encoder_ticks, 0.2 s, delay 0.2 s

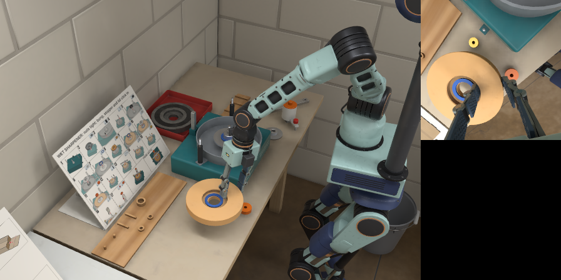R joints -78 37 -50 124 58 35 25, 377 260 900, 10 11 -99, -62 -77 -15, 52. Torso joints 381. Base. Camera 90 1328 2032, 25 -72 -64, -95 -33 1
1161,2468,1475,3461,2705,2449,2333,52,381,0,0,2048

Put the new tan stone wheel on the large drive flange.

1095,2312,1317,3584,2585,2443,2295,43,381,0,0,2048
